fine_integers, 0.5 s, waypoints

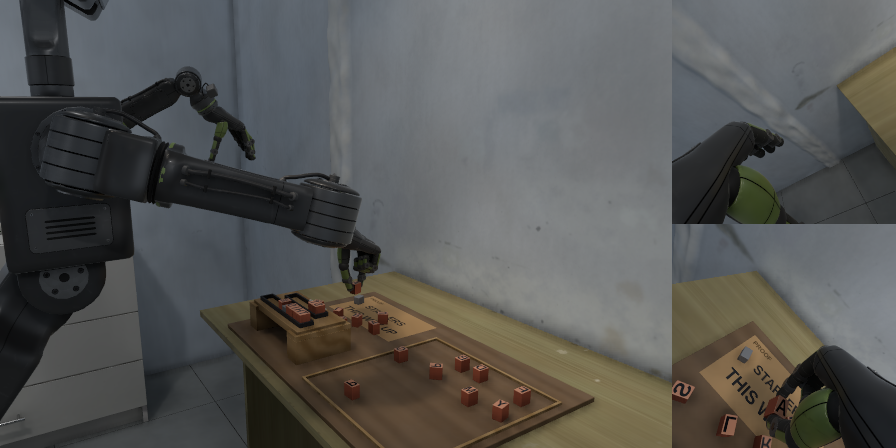R 577 -13 94, 2 1 -100, 96 27 2, 8, tips 15 30 124, 16 61 125, 6 44 64, -10 41 57, -22 42 51. L 462 420 354, -1 0 -100, -100 -9 1, 96, tips 15 12 123, 21 -106 124, 4 -106 125, -13 -107 122, -28 -104 102. Base. Camera -33 -952 462, 50 84 -20, 86 -52 -1
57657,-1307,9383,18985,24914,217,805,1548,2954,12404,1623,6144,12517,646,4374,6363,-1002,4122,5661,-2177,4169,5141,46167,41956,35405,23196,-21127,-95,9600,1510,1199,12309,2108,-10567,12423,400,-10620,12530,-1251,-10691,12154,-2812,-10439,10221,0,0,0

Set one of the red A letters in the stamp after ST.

47240,-4186,12483,22053,23257,-1041,0,1673,3927,12175,1674,5183,12244,647,4472,6230,-1040,4251,5561,-2146,4172,5122,46158,41957,35419,23196,-21124,-106,9600,1510,1199,12309,2108,-10565,12424,400,-10619,12530,-1252,-10690,12154,-2812,-10438,10221,1,1,1
